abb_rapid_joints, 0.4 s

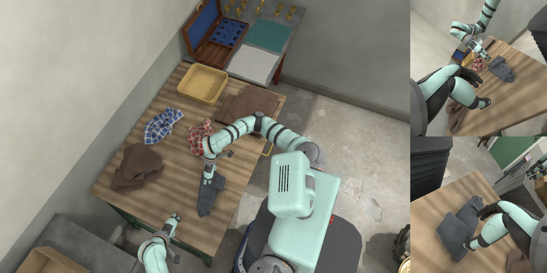R joints 69 43 -41 110 120 -111 15, 444 -73 912, 2 -24 -97, -6 97 -24, 62, tips 12 2 105, 18 76 106, 3 76 105. L joints 55 80 -30 111 142 -73 -22, 463 206 985, 4 -21 -98, -16 96 -21, 36, tips 11 -15 104, 18 -64 106, 3 -64 106. Torso joints 186. Base. Camera 185 371 2148, 26 -43 -86, -89 -45 -5
T_ROB_R: MoveAbsJ [68.6,42.8,-41.5,110.1,119.8,-110.6,15.0], vmax, fine, tool0;
T_ROB_R: g_MoveTo 61.6;
T_ROB_R: Set_thumb [12.5,2.2,104.6];
T_ROB_R: Set_index [17.9,76.4,105.8];
T_ROB_R: Set_middle [3.2,76.4,105.4];
T_ROB_L: MoveAbsJ [54.5,79.6,-30.3,111.4,141.6,-73.2,-22.4], vmax, fine, tool0;
T_ROB_L: g_MoveTo 36.1;
T_ROB_L: Set_thumb [11.4,-15.2,104.3];
T_ROB_L: Set_index [18.5,-63.9,105.9];
T_ROB_L: Set_middle [2.7,-63.8,105.5];
Set_torso [186.3];
Set_base [0.0,0.0,0.0];

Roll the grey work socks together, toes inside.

T_ROB_R: MoveAbsJ [53.6,46.5,-27.9,112.3,120.9,-102.3,-0.6], vmax, fine, tool0;
T_ROB_R: g_MoveTo 61.3;
T_ROB_R: Set_thumb [12.2,2.9,104.6];
T_ROB_R: Set_index [17.9,76.4,105.9];
T_ROB_R: Set_middle [3.3,76.6,105.5];
T_ROB_L: MoveAbsJ [54.6,79.6,-30.4,111.4,141.6,-73.2,-22.4], vmax, fine, tool0;
T_ROB_L: g_MoveTo 35.0;
T_ROB_L: Set_thumb [13.2,-15.8,104.5];
T_ROB_L: Set_index [17.5,-62.9,105.9];
T_ROB_L: Set_middle [3.7,-62.8,105.5];
Set_base [-0.1,0.2,0.0];
